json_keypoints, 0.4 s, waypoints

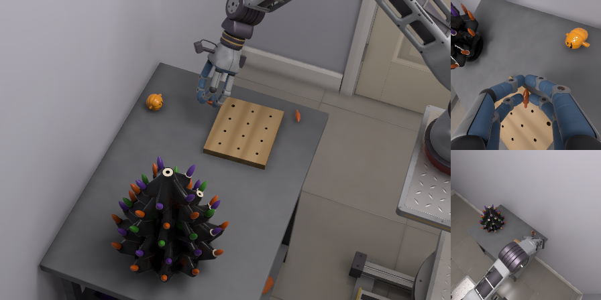R 918 73 100, 14 57 -81, 60 -70 -39, 0, tips 18 -8 146, 18 6 146, -18 12 146, -18 -12 146. Camera 486 1271 1545, 18 -58 -79, -93 -35 4
{"arm": {"points": [900.4, 4.5, 197.0, 911.6, 80.1, 103.9, 923.7, 66.1, 96.2], "thumb": [18.4, -7.6, 145.8], "index": [18.4, 5.6, 145.6], "middle": [-18.4, 12.2, 146.4], "ring": [-18.4, -12.4, 146.3]}}

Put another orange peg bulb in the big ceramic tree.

{"arm": {"points": [881.5, -39.9, 172.9, 886.3, 63.1, 110.8, 904.4, 56.8, 105.1], "thumb": [18.4, -6.2, 144.9], "index": [18.4, 2.2, 144.1], "middle": [-18.4, 7.6, 144.3], "ring": [-18.4, -7.6, 144.4]}}
